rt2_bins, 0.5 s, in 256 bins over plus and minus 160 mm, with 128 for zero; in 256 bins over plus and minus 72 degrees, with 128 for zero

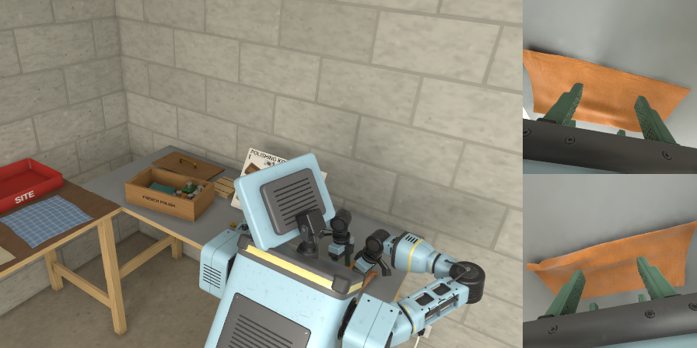R 446 -96 48, 5 21 -98, -98 21 0, 72. L 466 -21 48, -4 -19 -98, 98 -19 -1, 72. Base. Camera -804 -371 1137, 76 44 -48, 53 -85 6

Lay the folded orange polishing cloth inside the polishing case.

0 129 130 105 128 128 128 87 127 127 105 128 128 128 87 128 128 128
